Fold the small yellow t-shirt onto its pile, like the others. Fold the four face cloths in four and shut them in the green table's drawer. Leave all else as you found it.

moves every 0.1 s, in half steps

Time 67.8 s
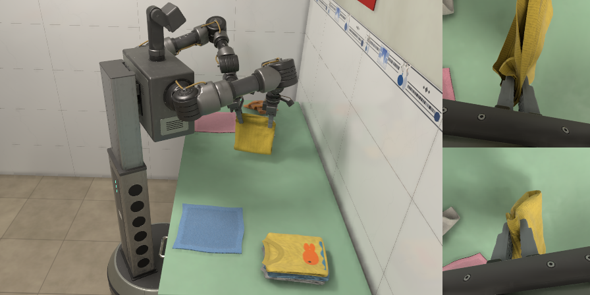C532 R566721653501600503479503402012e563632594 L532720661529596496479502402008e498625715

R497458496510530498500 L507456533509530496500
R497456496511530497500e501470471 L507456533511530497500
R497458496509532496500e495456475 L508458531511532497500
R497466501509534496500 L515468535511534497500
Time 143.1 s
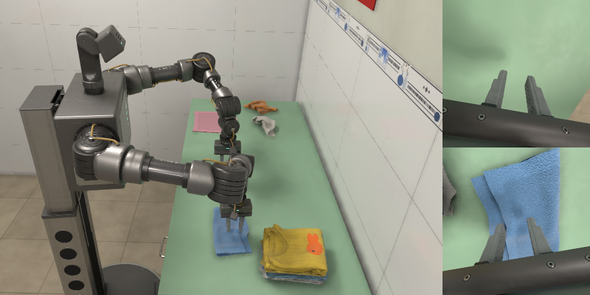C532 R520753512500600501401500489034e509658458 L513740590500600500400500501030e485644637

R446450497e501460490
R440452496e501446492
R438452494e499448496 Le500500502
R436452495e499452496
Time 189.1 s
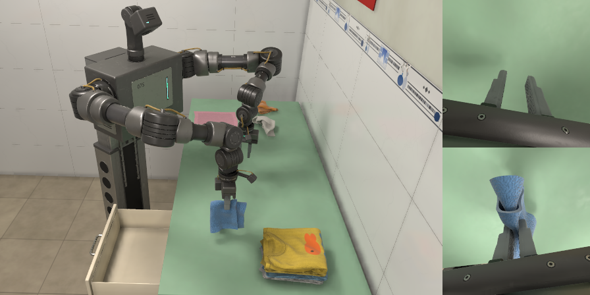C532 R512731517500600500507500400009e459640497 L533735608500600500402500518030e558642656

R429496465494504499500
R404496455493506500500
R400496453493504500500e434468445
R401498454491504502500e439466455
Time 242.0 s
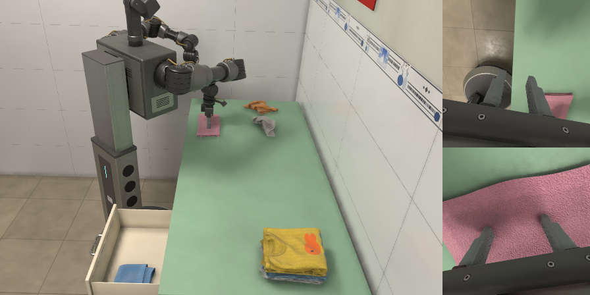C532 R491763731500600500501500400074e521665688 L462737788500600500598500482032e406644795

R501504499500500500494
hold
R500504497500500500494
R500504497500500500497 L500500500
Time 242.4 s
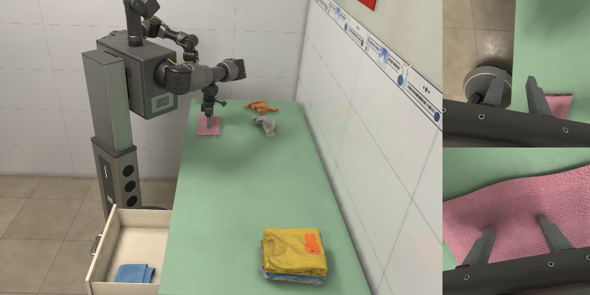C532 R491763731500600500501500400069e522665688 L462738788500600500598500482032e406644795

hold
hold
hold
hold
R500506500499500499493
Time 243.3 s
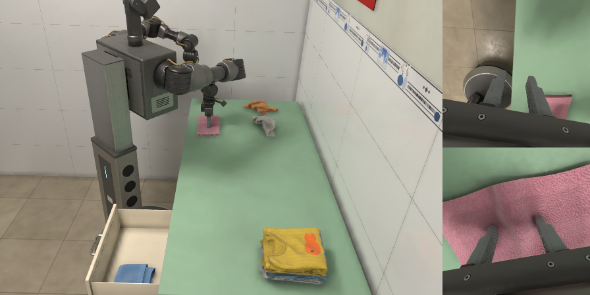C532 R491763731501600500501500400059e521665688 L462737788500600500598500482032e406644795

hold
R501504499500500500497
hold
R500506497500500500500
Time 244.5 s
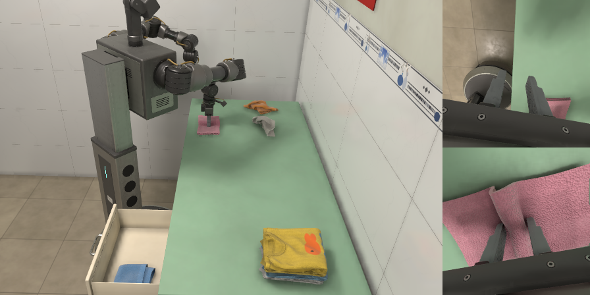C532 R490763731500600500501500400034e521665688 L462737788500600500598500482032e406644795

hold
R501504499500500500492
hold
hold
hold
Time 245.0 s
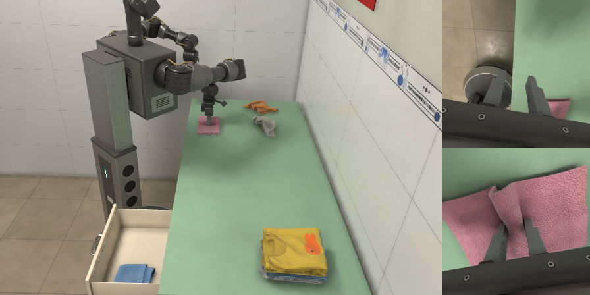C532 R491763731500600500501500400026e522665688 L462738788500600500598500482032e406644795

R501504499499500499490
hold
hold
hold
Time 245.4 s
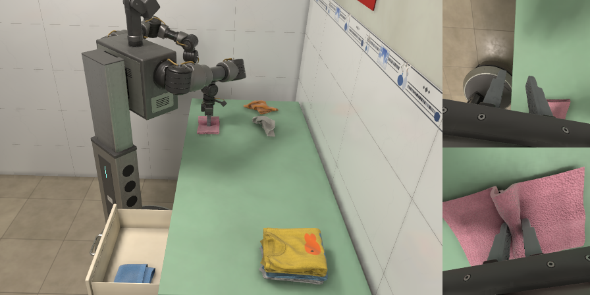C532 R491763731500600500501500400019e521665688 L462737788500600500598500482032e406644795

R501506499500500500491
hold
hold
hold
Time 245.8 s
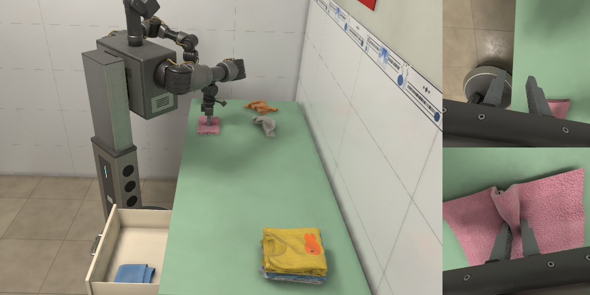C532 R491763731500600500501500400016e521665688 L462737788500600500598500482032e406644795

R500504500500502500492
hold
R500504500500500500495
R500506500500500500495
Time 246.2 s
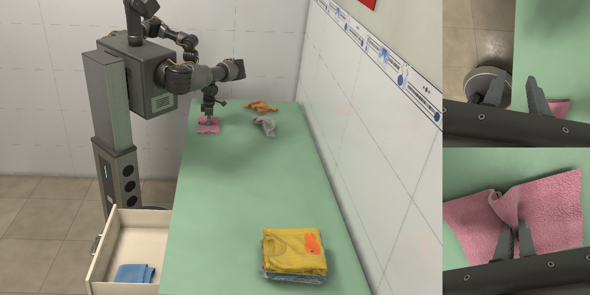C532 R491763731500600500501500400009e521665688 L462737788500600500598500482032e406644795

hold
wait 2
R500496500
R500486500
R500480500
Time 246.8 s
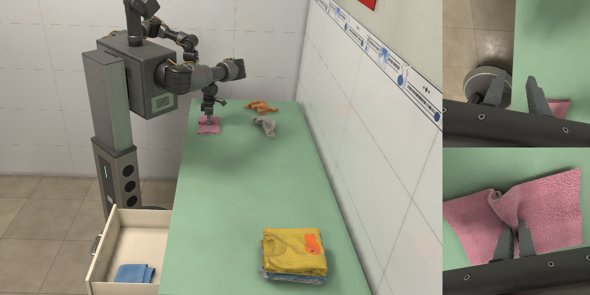C532 R490762731500600500501500400009e522664688 L462738788500600500598500482032e406644795

R501476499
R500474500
R501472499500500500500
R501462496500496500500
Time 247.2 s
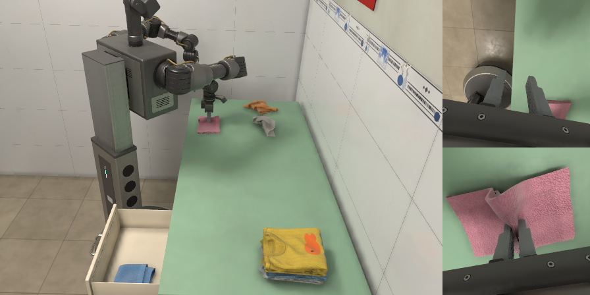C532 R491758731500600500501500400009e523661688 L462737788500600500598500482032e406644795

R503450492500492500500e513454493
R504440490500488500500
R504438490500488500500
R503438489499488501500
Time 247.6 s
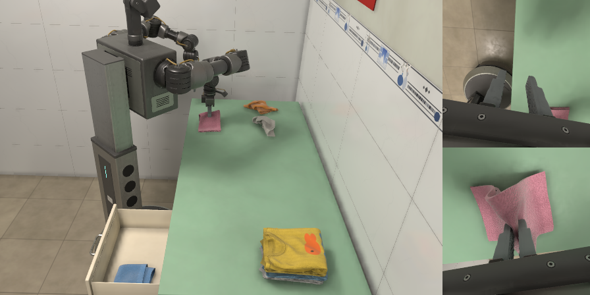C532 R491748729500600500507500400009e525652686 L462738788500600500598500482032e406644795

R504438490499488501500e508442491
R506440489500488500500e506432492
R507442487500486500500e506436489
R510460479500476500500e511456483
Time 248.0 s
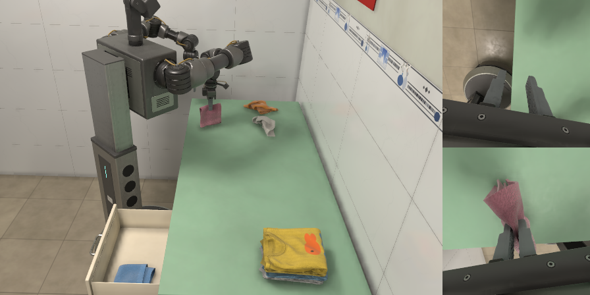C532 R492736727500600500515500401009e527641684 L462738788500600500598500482032e406644795

R515480470499466501500
R518494465500460500500
R521498465500458500500
R520498463500456500500
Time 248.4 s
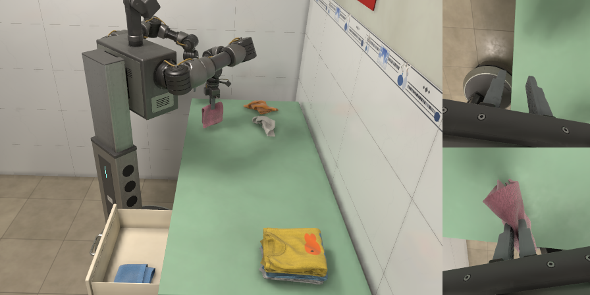C532 R495733721500600500538500407009e531637679 L462738788500600500598500482032e406644795

R520498463500456500500
R520496463500456500500
R520496463500458500500
R523496463500458500500
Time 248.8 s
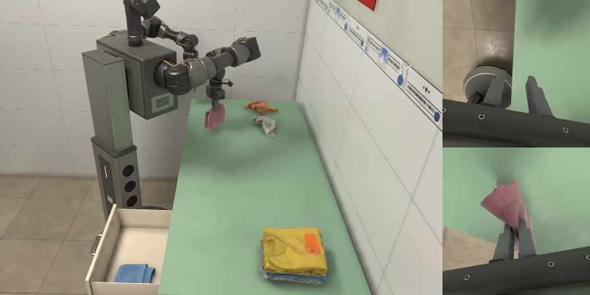C532 R499733714500600500562500422009e535635674 L462738788500600500598500482032e406644795

R520498463500458500500
R520498463499458499500
R520496463499456499500
R520496463500458500500
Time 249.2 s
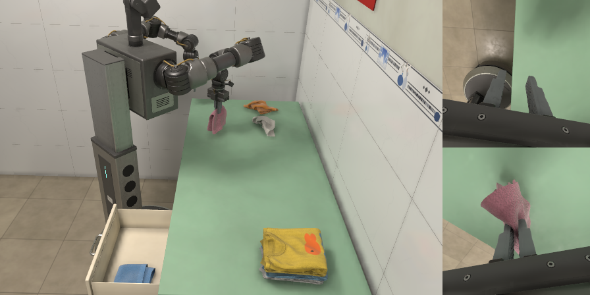C532 R503732707501600500581500442009e539634668 L462738788500600500598500482032e406644795

R520496463499458501500
R520496463499458501500
R521496465500458500500
R518496465500458500500
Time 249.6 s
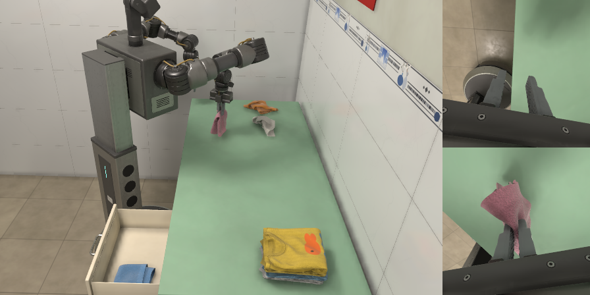C532 R507732700500600500594500466009e543632662 L462738788500600500598500482032e406644795

R518498465500458500500
R520496463500456500500
R521496465500456500500
R521496465500458500500
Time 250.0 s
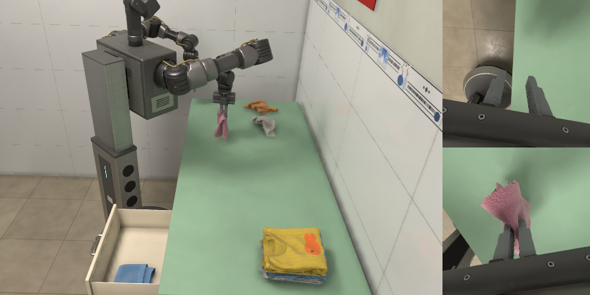C532 R511731694500600500600500493009e546631655 L462738788500600500598500482032e406644795

R518498465500460500500
R513498476500474500500
hold
hold
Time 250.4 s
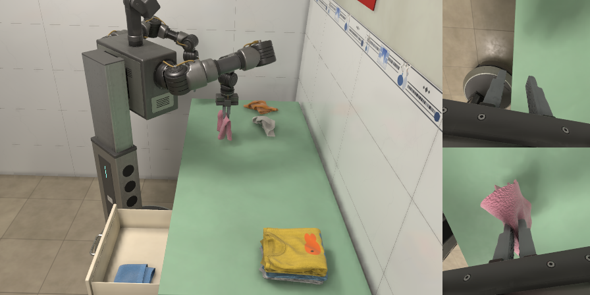C532 R513731689500600500599500511009e548631649 L462737788500600500598500482032e406644795

R499500501499498499500
hold
R500500500500498500500
hold
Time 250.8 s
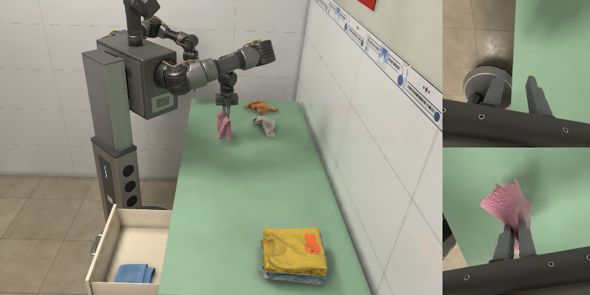C532 R513731689500600500599500512009e548631650 L462738788500600500598500482032e406644795

hold
hold
B500500495
B500500489
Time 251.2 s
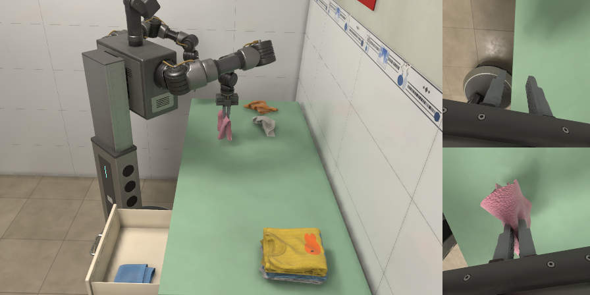C532 R513731689500600500599500511009e548631649 L462738788500600500598500482032e407644795

B500500481
R500500497 B500500475
B500500468
R500500497 L501500499 B500500461
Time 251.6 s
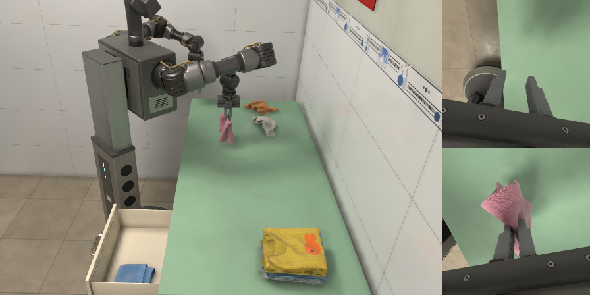C532 R516731681500600500600500505009e548631639 L471738784500600500597500475032e417644795

B500500456
L501500498502502501500 B500500451
R501500498500502500500 B500500446
L501498498 B500500439
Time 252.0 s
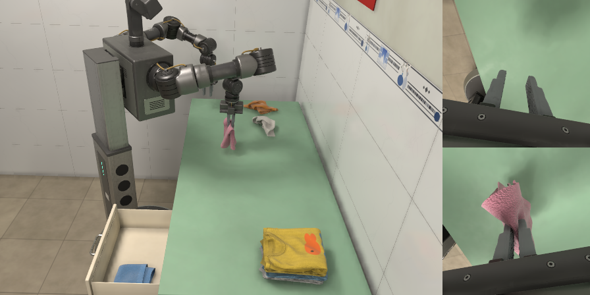C532 R519731665500600500600500491009e545631619 L490738773500600500592500461032e437644791

L501498498 B500500435
R499498497 B500500430
B500500427
B500500422
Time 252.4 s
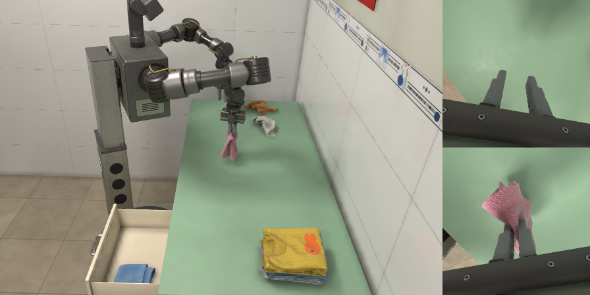C532 R520731642500600500596500471009e536631592 L512738753500600500583500444032e464644781

B500500419
L501500498 B500500416
B500500413
R498500500500502500500 B500500411
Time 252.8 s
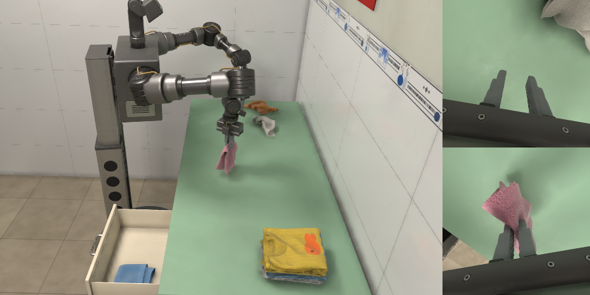C532 R516731618500600500588500452009e519631562 L531738729500600500570500428032e494644763

B500500411
B500500410
B500500409
B500500411
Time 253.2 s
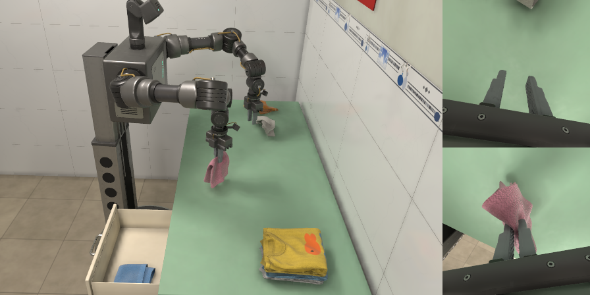C532 R504731590500600500572500431009e493631535 L547738693500600500549501413032e520644736

B500500411
B500500412
B500500413
B500500416
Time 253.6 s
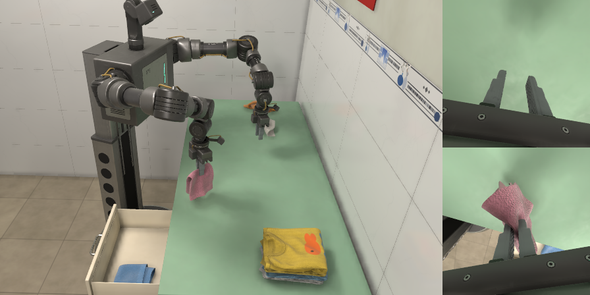C532 R486731567500600500553500415009e461631516 L554738655500600501525501403032e538644704

B500500419
B500500423
B500500425
B500500431
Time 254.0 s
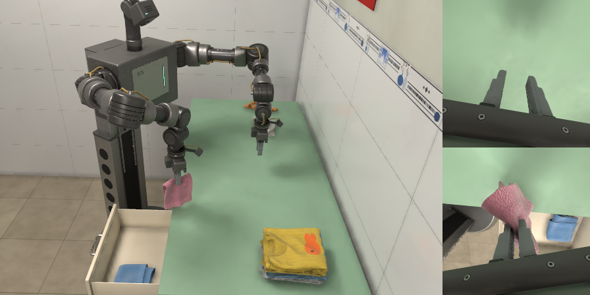C532 R462731548500600500529500404009e430631507 L550738617500600501500501400032e547644672

B500500434
B500500440
L500500503 B500500444
B500500450
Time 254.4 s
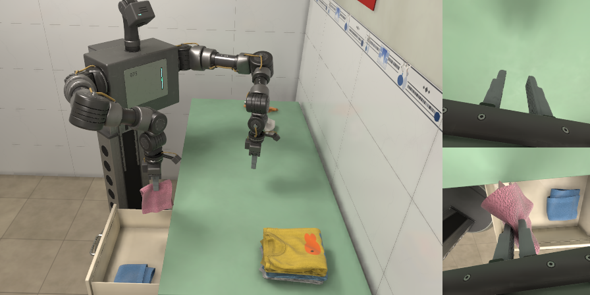C532 R443731539500600500512500401009e404631504 L542738591500600501482501402032e548644646

R503498500 B500500456
B500500462
L501500501 B500500468
B500500474
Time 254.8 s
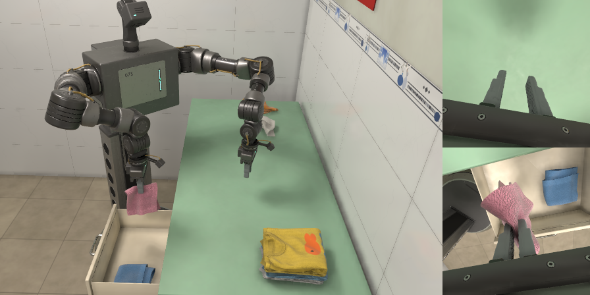C532 R431731536500600500501500400009e387631505 L535738577500600501472501404032e547644630

B500500480
R502500501 L500498503 B500500487
R502500501500500500500 L502498504
hold
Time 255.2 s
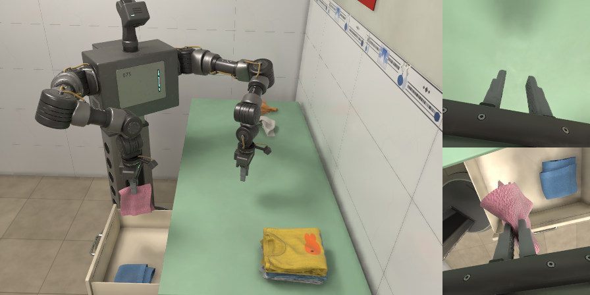C532 R426731534500600500496500400009e381631506 L531737571500600501467501406032e546644624

hold
hold
hold
hold
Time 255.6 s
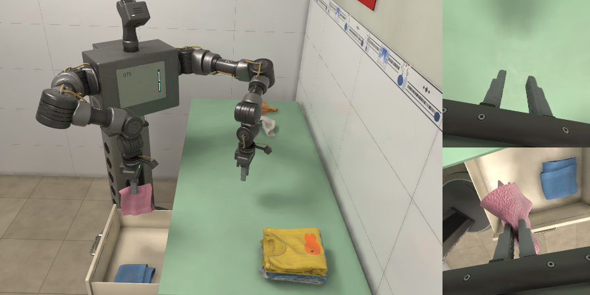C532 R426731534500600500497500400009e382631506 L532737571500600500467500406032e547644624

R501528513510500500500
R500556527520498500500
R500578534526498499500
R500578534527498497500
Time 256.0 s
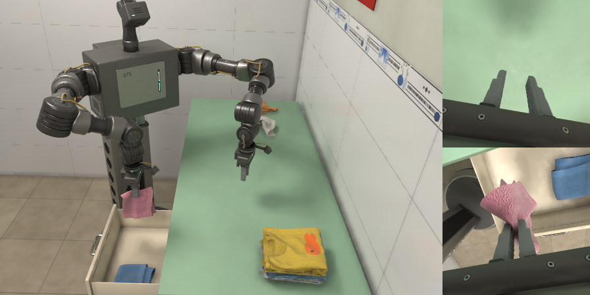C532 R426739538500600510498510400009e381639505 L532737571500600500467500406032e547644624

R501578536527498497500
R500576537527498497500
R500582537526498499500e502572501
R500586534522500501500e504574505
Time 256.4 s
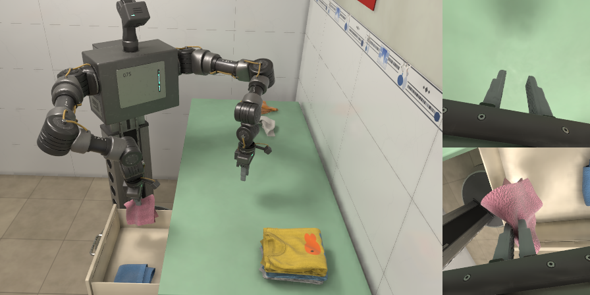C532 R426754545500596526499526404009e380654504 L532737571500600500467500406032e547644624

R501590533520500500500e508574509
R501588533518500499500e506578512
R499574524514500498500
R498556516
